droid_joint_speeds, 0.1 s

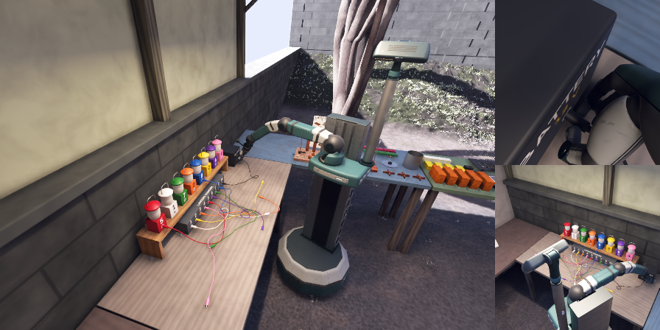R joints 91 79 51 27 71, 85 -735 792, 57 -15 -81, -76 -47 -45, 7, tips 18 33 106, 17 64 109, 7 45 63. Torso joints 688. Base. Camera 1327 433 1752, -65 -56 -51, -66 75 2

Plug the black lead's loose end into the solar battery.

[0.04, -0.14, 0.33, -0.09, 0.46, 0.88, 0.000, 0.000, 0.000, 0.000, 0.000, 0.000, 0.000, 0.000, 0.000, 0.000, 0.000, 0.000, 0.00]
